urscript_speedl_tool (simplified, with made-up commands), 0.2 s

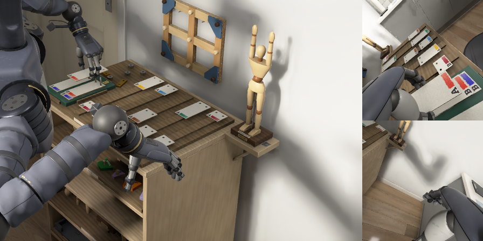R -40 852 1114, 0 100 0, 84 0 55, 96, tips 15 -12 123, 21 106 124, 4 106 125, -13 107 122, -28 104 102. L -299 1011 1947, 0 100 0, -67 0 74, 51, tips 14 -13 125, 24 -79 126, 6 -79 125, -10 -43 56, -22 -41 51. Base. Camera 1109, 2 53 85, 100 -4 0

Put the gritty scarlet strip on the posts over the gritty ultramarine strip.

right: speedl(in_tool([0.000, 0.000, 0.000, 0.00, 0.00, 0.00]), a=5)
right: rq_move(0)
right: set_thumb([0.000, 0.000, 0.000])
right: set_index([0.000, 0.000, 0.000])
right: set_middle([0.000, 0.000, 0.000])
right: set_ring([0.000, 0.000, 0.000])
right: set_little([0.000, 0.000, 0.000])
left: speedl(in_tool([0.054, 0.204, 0.016, 0.00, 0.00, 0.00]), a=5)
left: rq_move(158)
left: set_thumb([0.000, 0.000, 0.000])
left: set_index([0.000, 0.000, 0.000])
left: set_middle([0.000, 0.000, 0.000])
left: set_ring([0.000, 0.000, 0.000])
left: set_little([0.000, 0.000, 0.000])
set_base([0.000, 0.000, 0.00])
